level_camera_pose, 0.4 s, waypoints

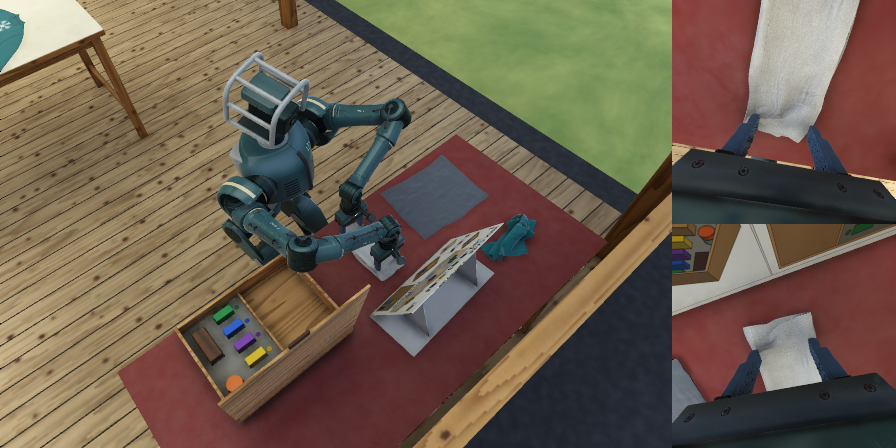R 125 1443 835, 1 100 1, -78 2 -63, 66. L 8 1443 975, 0 100 0, -77 1 -63, 66. Base. Camera 1485, -3 82 57, 100 3 0
R531861459501600501422502437066 L502861494500600500423501437066 B500500500

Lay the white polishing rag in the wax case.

R531862459501600501423501437066 L502863494500600500423500436066
